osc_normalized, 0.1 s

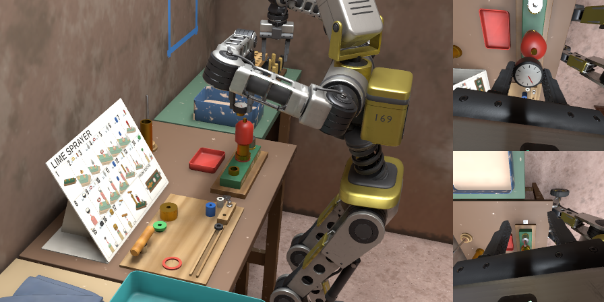R 334 -335 292, 0 0 -100, -97 -23 0, 64. L 357 -14 237, 0 0 -100, -99 16 0, 46. Base. Camera -106 1689 1021, 25 -85 -47, -95 -30 4

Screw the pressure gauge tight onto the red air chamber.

[0.000, 0.000, 0.000, 0.000, 0.000, 0.000, -0.16, -0.003, 0.001, 0.000, 0.000, 0.001, 0.093, 0.34, 0.000, 0.000, 0.000]
